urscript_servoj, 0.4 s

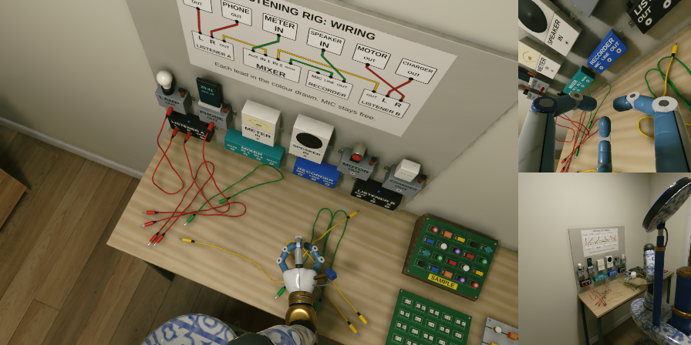R joints 39 20 -4 143 112 70 7, 491 -105 143, 91 33 -25, -18 -23 -96, 26, tips 0 -21 132, 18 11 132, -18 11 132. Torso joints 461. Base. Camera 199 -93 1282, 35 13 -93, 38 -92 1
servoj([0.6866, 0.3501, -0.0680, 2.5042, 1.9595, 1.2220, 0.1297])
rq_move(208)
set_thumb([0.000, -0.021, 0.132])
set_index([0.018, 0.011, 0.132])
set_middle([-0.018, 0.011, 0.132])
set_torso([0.461])
set_base([0.000, 0.000, 0.0000])

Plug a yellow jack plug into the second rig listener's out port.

servoj([0.5734, 0.2584, -0.0432, 2.4572, 1.5460, 1.0419, 0.2491])
set_thumb([0.000, -0.021, 0.133])
